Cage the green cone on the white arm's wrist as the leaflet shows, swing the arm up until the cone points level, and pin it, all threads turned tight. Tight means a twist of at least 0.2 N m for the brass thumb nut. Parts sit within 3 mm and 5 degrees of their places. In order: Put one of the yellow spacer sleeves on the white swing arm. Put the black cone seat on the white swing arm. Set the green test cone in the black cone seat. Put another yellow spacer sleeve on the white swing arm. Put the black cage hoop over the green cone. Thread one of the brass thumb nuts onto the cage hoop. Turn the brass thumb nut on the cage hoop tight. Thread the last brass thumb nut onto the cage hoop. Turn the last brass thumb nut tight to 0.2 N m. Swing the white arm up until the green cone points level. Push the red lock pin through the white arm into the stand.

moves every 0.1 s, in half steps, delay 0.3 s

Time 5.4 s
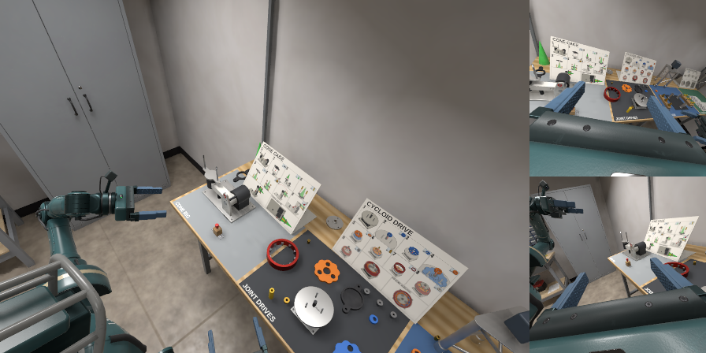C542 R487694311471507595596501529110e482756229 L428659386589529534539487409110e326688396

hold
R500494500 L500494500
R500482500e500482500 L500482500e500482500
R500466500e497466500 L500466500e502468503
R500456500e500456500 L500454500e499454498
R500448500e510452503 L500446500e490440490
R500452500e507456502 L500454500e492448493
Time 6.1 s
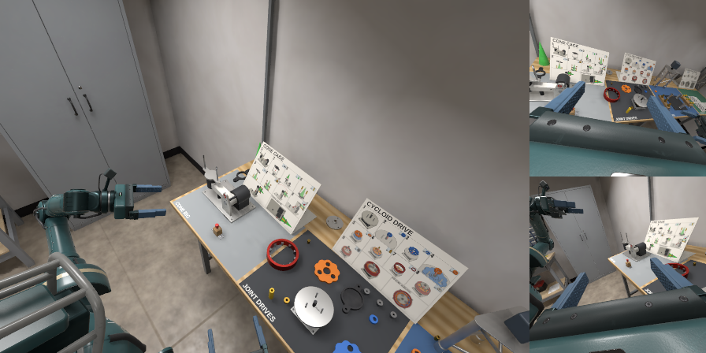C542 R487691311471507595596501529110e483755229 L428656386589529534539487409110e326686395

R500460500e499460498 L500462500e500462500
R500460500e499460498 L500460500e502462503
R500462500e499460498 L500460500e501462502
R500470500e490466497 L502470499e509474508
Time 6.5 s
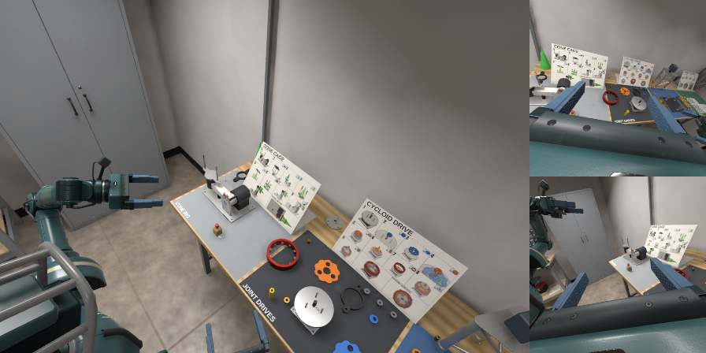C542 R487680311471507595596501529110e484745230 L428645386589529534539487409110e324674394

R500486500e488480497 L500484500e513492511
R500496500
L500500500
hold
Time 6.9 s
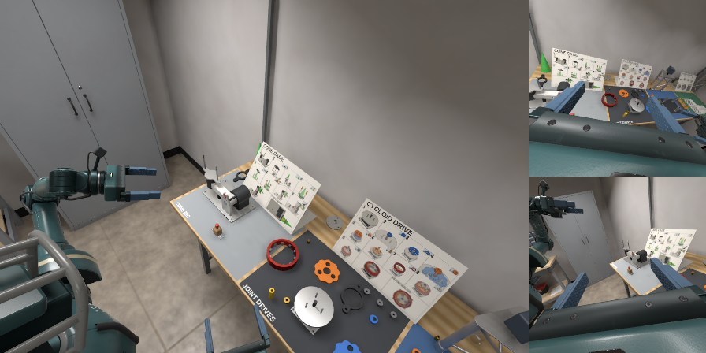C542 R487673311471507595596501529110e483736229 L428638386589529534539487409110e325667395

hold
L500500500
B505501501
B515503504
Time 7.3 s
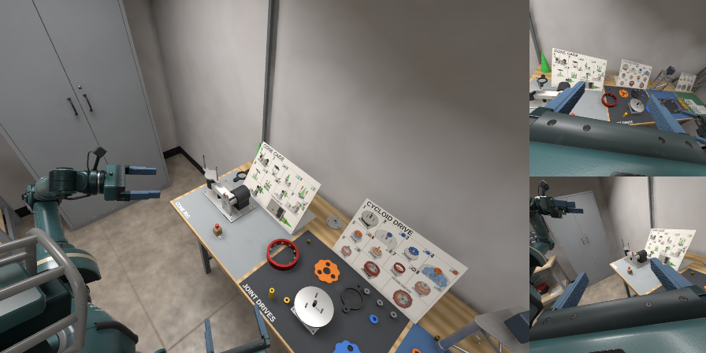C542 R487673311471507595596501529110e482736229 L428638386589529534539487409110e326667396

B528505507
B540507509
B549509511
B556511514
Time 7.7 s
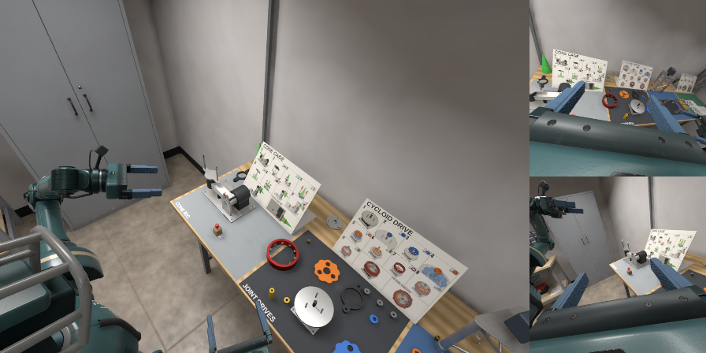C542 R489673315470506595595501530110e484736232 L429637389589529535540488409110e327667397

B559512515
B561512515
B560511515
B556510514
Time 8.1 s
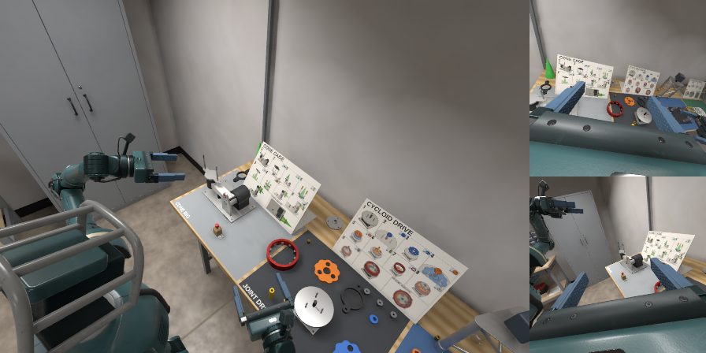C542 R504673335466507594594501534110e500736250 L442638407588529538543487411110e338667410

B550510512
B541508510
B531506507
B519503505
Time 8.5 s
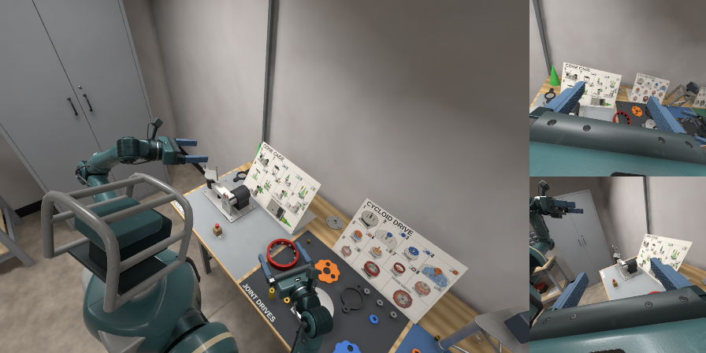C542 R519673359462507592593501538110e520735274 L454638429586530542547487413110e350667427

hold
hold
hold
hold
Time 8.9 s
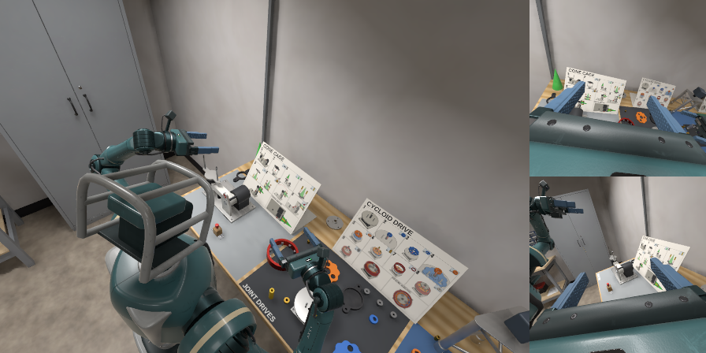C542 R526673371460507591592501540110e530735288 L460638439585530544549487414110e357667437

hold
hold
hold
E497503
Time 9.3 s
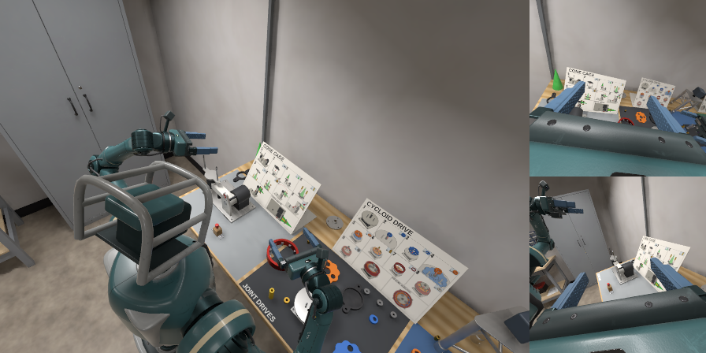C542 R525673370460507592592501540110e530736288 L459638438585529544549487414110e357667436

E479518
E452540
E430559
E427562
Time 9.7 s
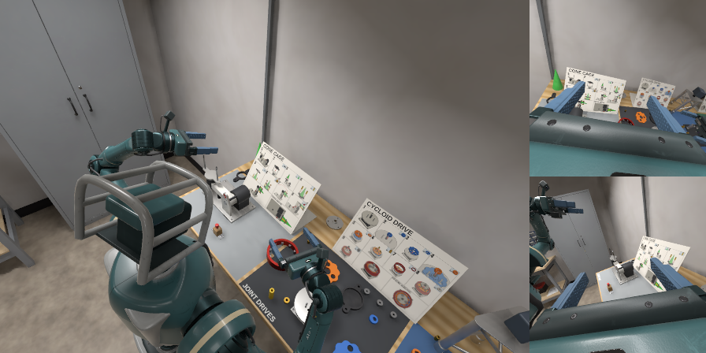C542 R525673370460507592592501540110e530736288 L459638438585529544549487414110e357667436

E446546
hold
hold
hold
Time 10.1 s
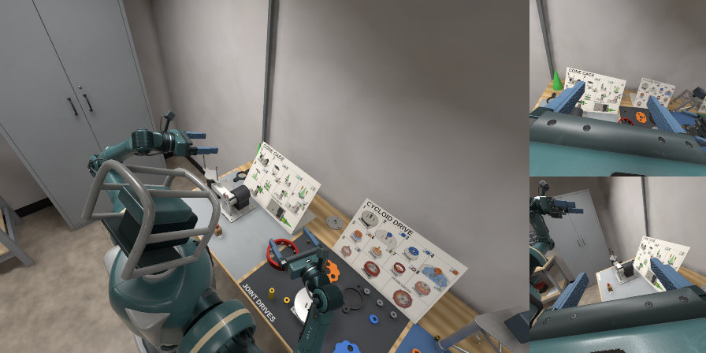C542 R526673370460507592592501540110e530736288 L459638438585529544549487414110e357667436

hold
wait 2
L511514493500508503494
L522530487503516505483
L531546482504524508500
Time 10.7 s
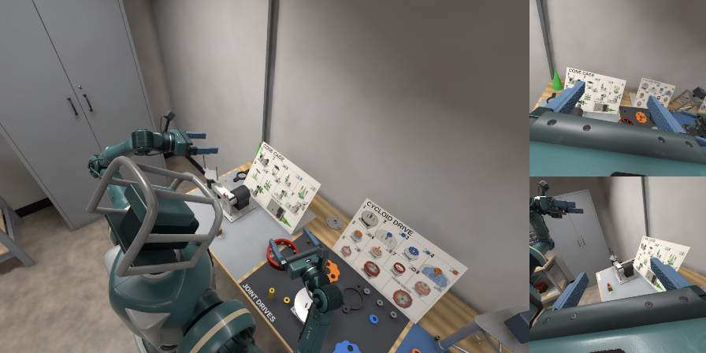C542 R526673370460507592592501540110e530736288 L459638438585529544549487414110e357667436

L535558477502530510472
L539564473504534511500
L542564472505534512464
L540564471505532512500
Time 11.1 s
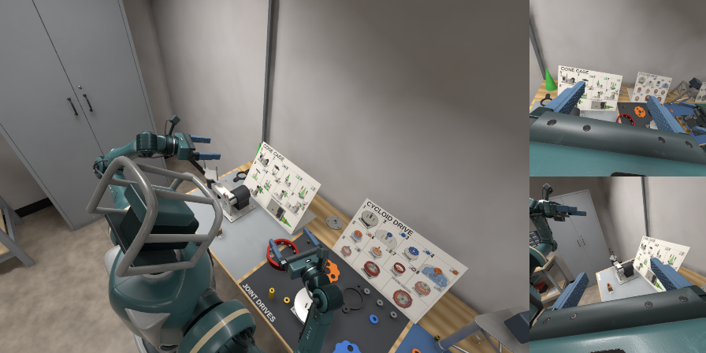C542 R526673370460507592592501540110e530735288 L463643436588532535540491409110e360672439

L540566468504532511472
L541572467504534511500
L544574466504534511482
L546578461504532511500
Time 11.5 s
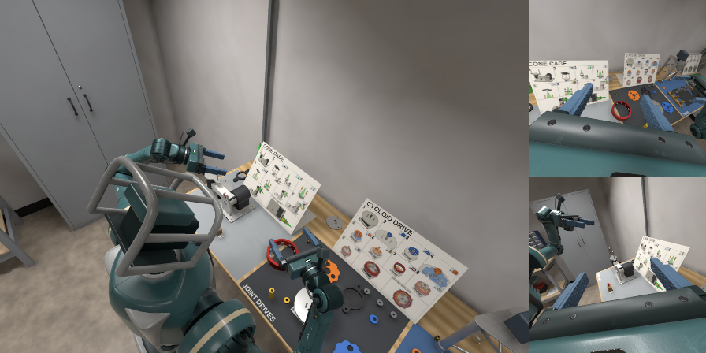C542 R526673370460507592592501540110e530735288 L472658429591539513516496401080e365681443

L546582458505530510496
L546586455504528508500
L544586454502524510500
L543584450504520508500
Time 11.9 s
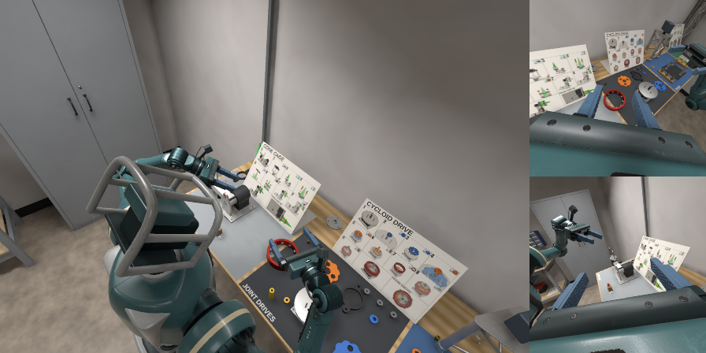C542 R525673370460507592592501540110e530735288 L481674421588547491491499400053e371686445

L541582448503516505500
L537582447500514506500
L535582446500514506500
L534582445503514505500
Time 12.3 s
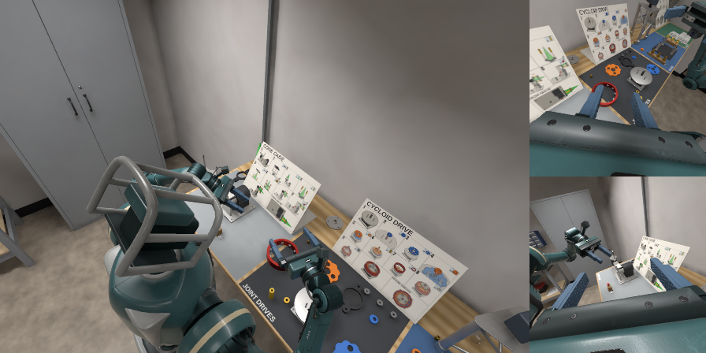C542 R526673370460507592592501540110e530735288 L491693411582552476472501404049e384700448

L533582442503514505500
L530582439502512504500
L529582438502512504500
L526580438502512504500
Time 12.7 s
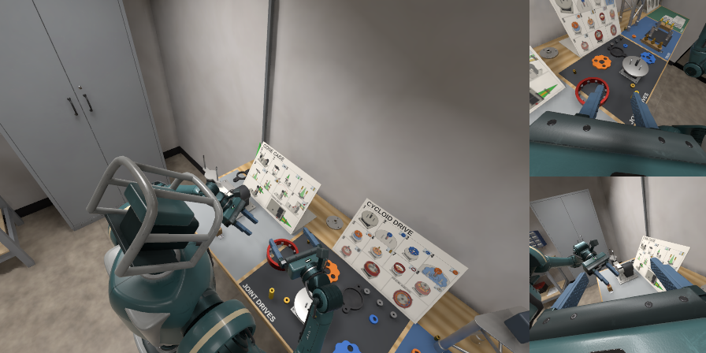C542 R526673370460507592592501540110e530735288 L499711399577556468461501408049e395712444

L523580436502510504500
L522576437502510504500
L522574437502510504500
L517562449500508503500
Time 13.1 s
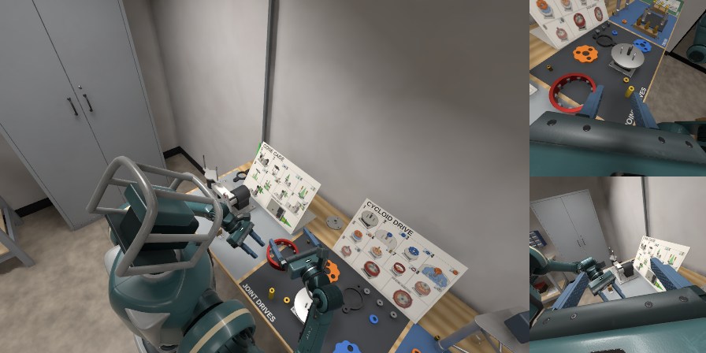C542 R526673370460507592592501540110e530735288 L506728385572558462452501412049e404723437

L512546463500506503500
L508528478502504501500
L504516485500502500500
hold
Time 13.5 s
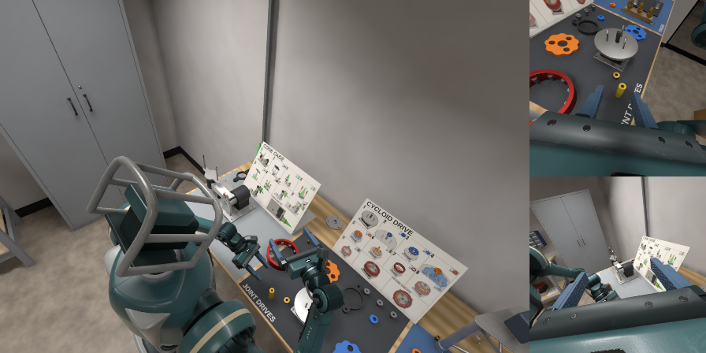C542 R526673370460507592592501540110e530735288 L511744372567561457446500416049e410732429

L500504497
hold
L501500498
hold
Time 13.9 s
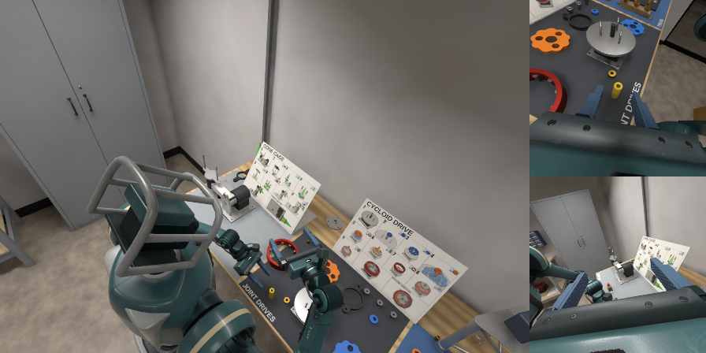C542 R526673370460507592592501540110e530735288 L512749369566561456445500417049e411734427

hold
hold
L508516494500502500500
L519534484500502500492
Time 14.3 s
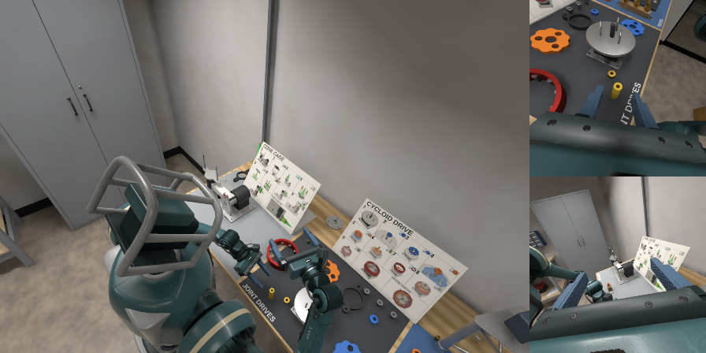C542 R526673370460507592592501540110e530736288 L512749368566561456445500417049e411734426

L528548476
L531550476502500501489
L528544479
L524534484
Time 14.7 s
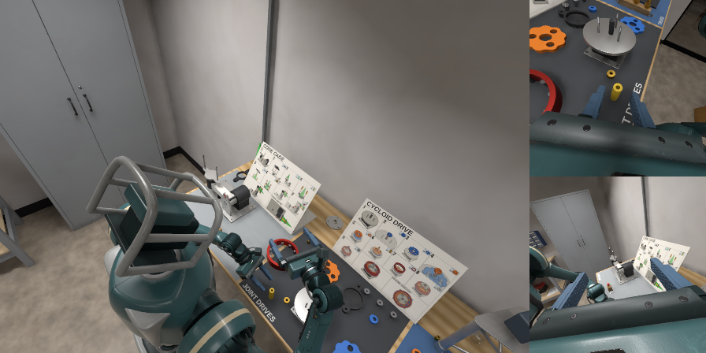C542 R526673370460507592592501540110e530736288 L515753366566561456444500417041e413735425

L512520492
hold
L500500500
hold
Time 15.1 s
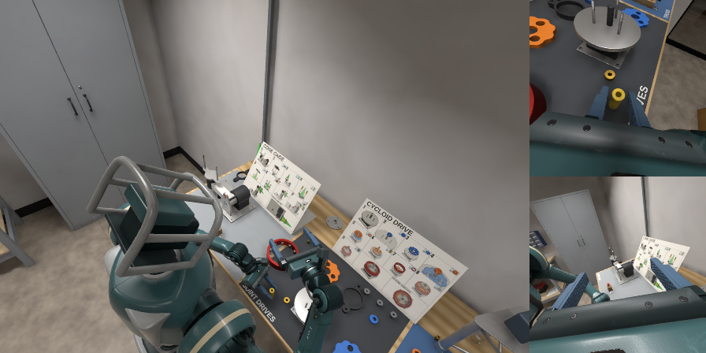C542 R526673370460507592592501540110e530735288 L521762362565562456444500417033e418739419

L500500500500500500476
L500500500498500499500
L500500500500498497500
hold
L500500500500500500500
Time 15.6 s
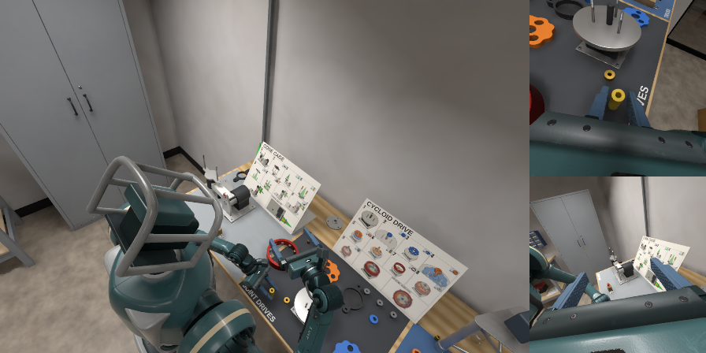C542 R526673370460507592592501540110e530735288 L521763362565562456444500417031e418739419

hold
hold
hold
hold
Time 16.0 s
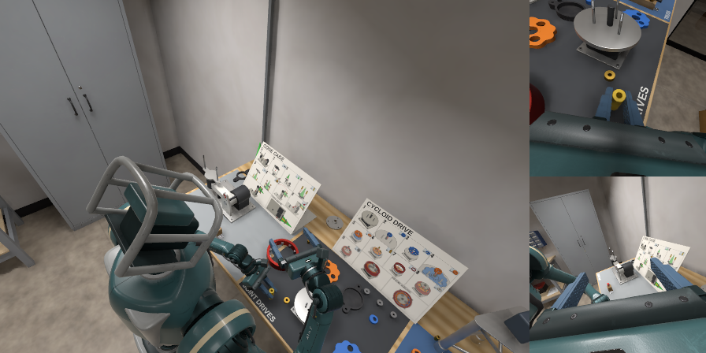C542 R525673370460507592592501540110e530735288 L521762362566561456445500417019e417739418

R516516500492504501500 L500478503
R530534499483510501500 L498454509500498500500
R540544499479512503500 L491438524500496500500
R543548499476514503500 L482434543500492500500
R547554500471516504500 L475434560498490499500
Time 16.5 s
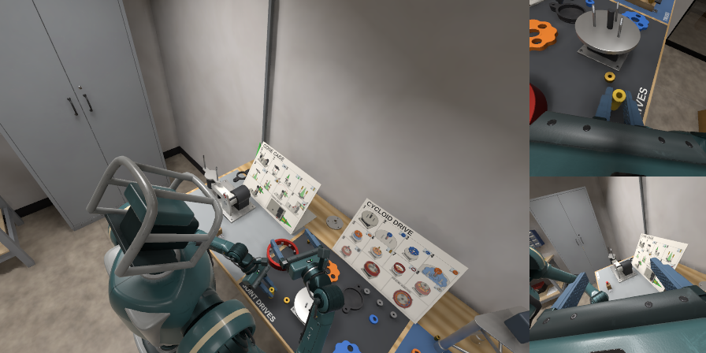C542 R527674370461509592592502539110e531735287 L521761362566561456445500417019e418739419

R552560500469516505500 L471438572498488499500
R555560497471516504500 L470440576498488499500
R555560497469518503500e514484483 L470442576500488500500e459460546
R554560495468518504500e515484489 L470442576500486500500e458456543
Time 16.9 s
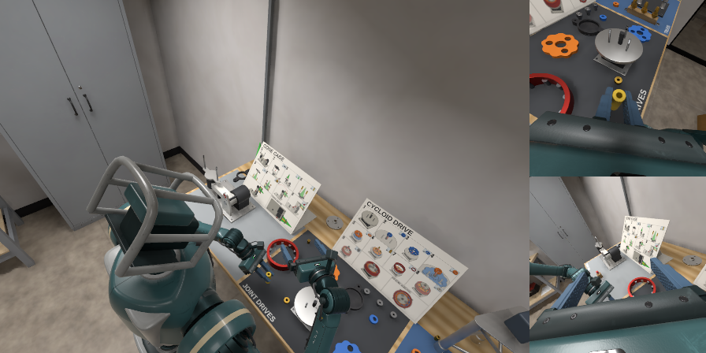C542 R536685370471525592596511527110e532733281 L517747371569560460449500414019e415735425

R554560495468518504500 L470442576500486497500e455456541
R554562495468518504500 L470442576500486497500e453454537
R554560495469518503500 L470440576498488499500e453452531
R554558495469518503500 L468440575498488499500
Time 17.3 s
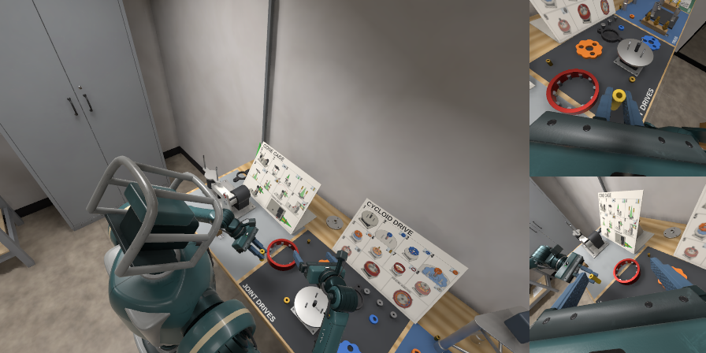C542 R550700369482548586598520509110e535729277 L509732390573560468459500409019e405727435

R553560493468518504500 L468442578500486500500
R553558493471518504500 L468442578500486500500
R553558493471518504500 L468440578498488499500
R552560494468518504500 L467442577500488497500
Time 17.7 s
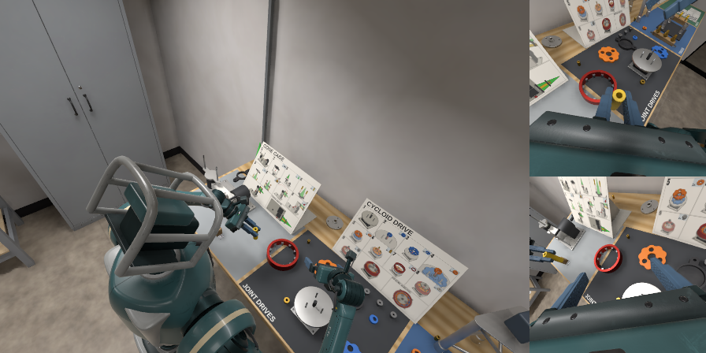C542 R562713369492567574597522491110e539725276 L502719407577559475468500405019e395716442

R552558494468516504500 L467442577501486498500
R550556493469516503500 L468442578500486500500
R552556491469518503500 L470440576498488499500
R550556490471518504500e512492539 L468442575498488499500
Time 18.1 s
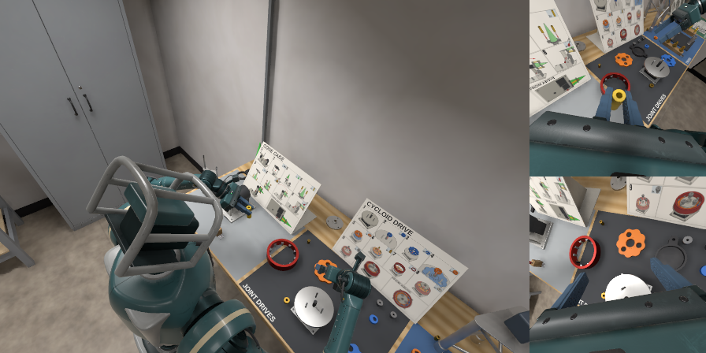C542 R573726367498582557594522473110e544721278 L495707423579558482478500402019e384704445

R549556492471518504500 L469446571501488498500
R549556492469516503500 L475456557501490498500
R550554490469516503500 L482468543500492500500
R550554493469518503500 L490480528500494500500
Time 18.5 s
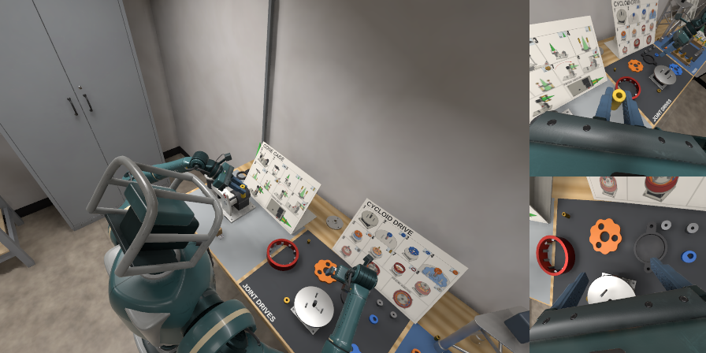C542 R585739365501593537588517456110e547718286 L488694440581558490487500401019e375694446

R548552493471516504500 L494490516
R539542494476514503500 L496496507
R531532495482512500500 L497498503
R519520495488506498500
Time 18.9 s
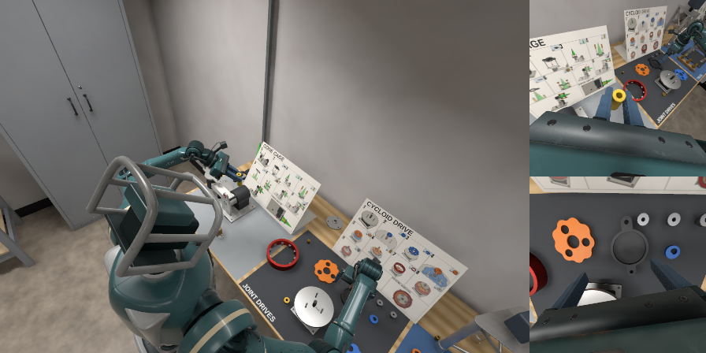C542 R596751364501599513581507442110e550714296 L484687449582558494493500400019e372689446

R510510498494502500500
R506504500497502500500
R503502503
hold
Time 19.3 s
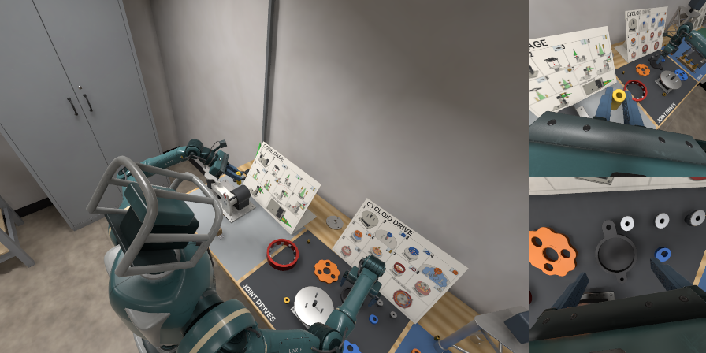C542 R602757362500600501577501436110e551710306 L484687449582558494493500400019e372689445

hold
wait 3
R500518503
R499534507500498500497
R499548507
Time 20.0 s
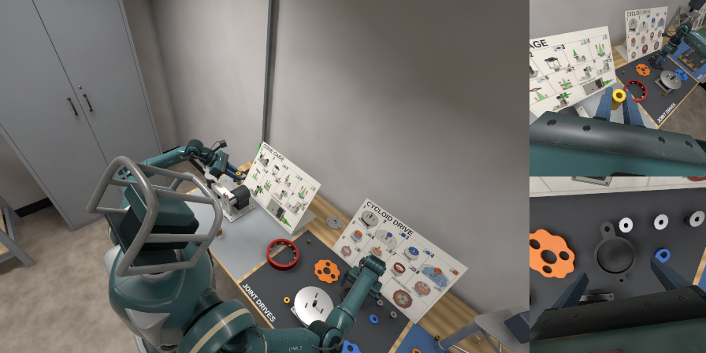C542 R602758363500600500577500436110e551709307 L484687449582558494493500400019e372689445

R500552506
R500548503
R500536500
R500520500
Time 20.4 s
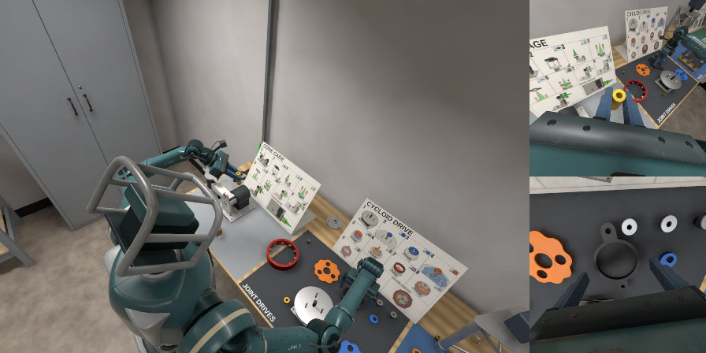C542 R602764364500600500577500436107e550710309 L484687449582558494493500400019e372689445

R500506500500500500497
R500502500500500500497
hold
hold
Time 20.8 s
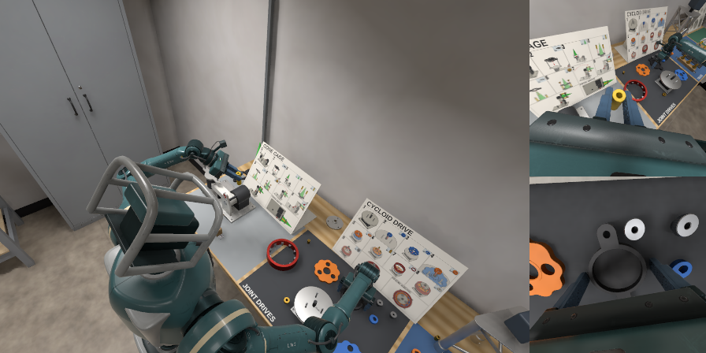C542 R602772364500600500577500436107e549712311 L484687449582558494493500400019e372689445

hold
R500502500498498499477
hold
hold
hold
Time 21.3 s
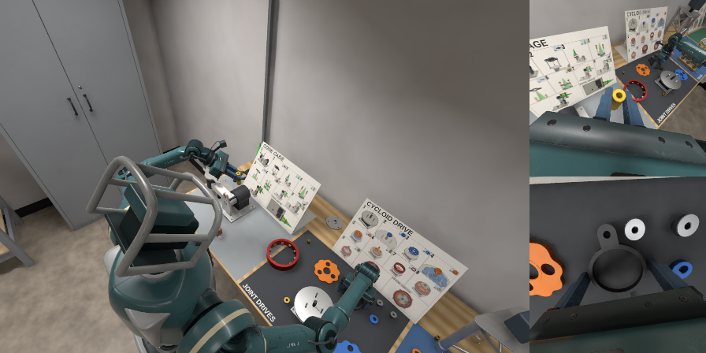C542 R602772364500600500577500437100e549712311 L484687449582558494493500400019e372689445

R500480497
R497456495499502502500
R484434491500504500500e508502472 L500498500
R469426484500506500500e504510459
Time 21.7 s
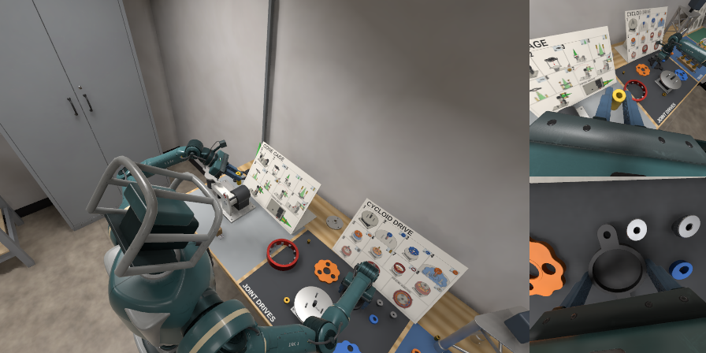C542 R602772365500600500578500437091e549712311 L484687449582558494493500400019e372689445

R457424474500510500500e507504445
R449424470499512502500e514486433
R443428468500512503500e522470430
R442426467500512503500e522458430
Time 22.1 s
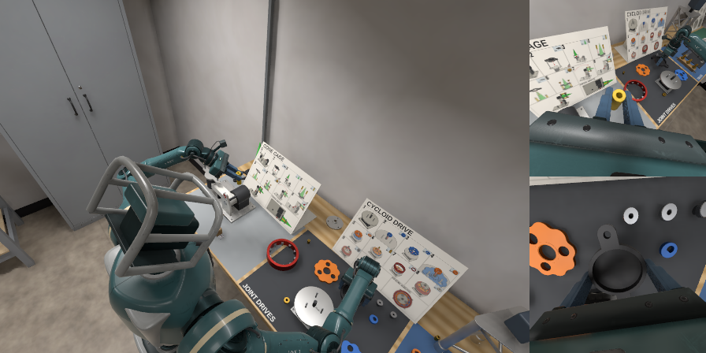C542 R597757362501600500576499434091e550712305 L484687449582558494493500400019e372689446

R442426467500512503500e520450436
R442426467499512502500e518442442
R442426467499512502500e515438448
R442424467500514503500e513434451
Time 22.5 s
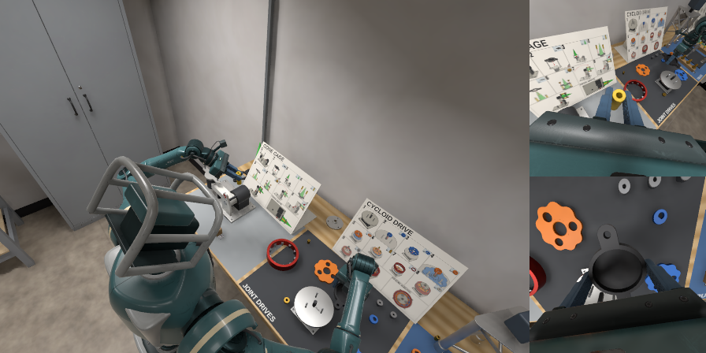C542 R585741354501600500569499428091e554707290 L484687449582558494493500400019e372689446

R442424467500514503500e509434452
R442426467500512503500e505432457
R443428468500512503500e501436462
R446430471500512503500e499436467
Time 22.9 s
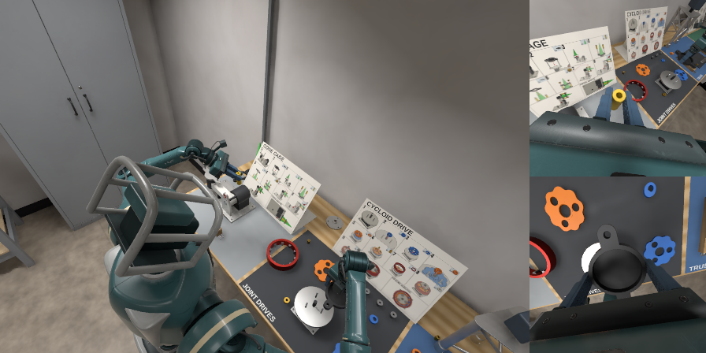C542 R572725347501600500562499422091e557694278 L484687449582558494493500400019e372689445

R455444475499510502500e498450475
R469460481499506502500e497472485 Le500500500
R481474489502504501500
R490484494
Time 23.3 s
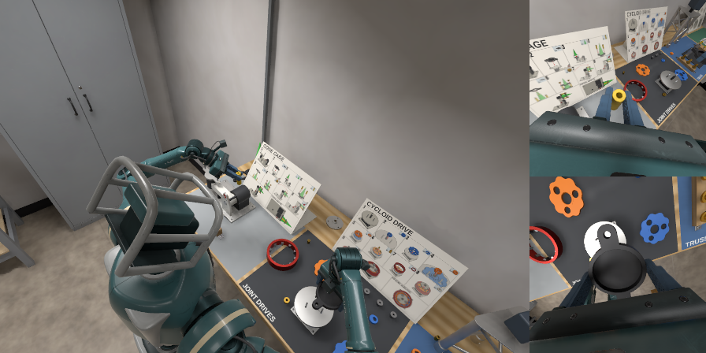C542 R561711340500600500555500417091e558680269 L484687449582558494493500400019e372689445

R496492499500502500500
R497494500
hold
hold
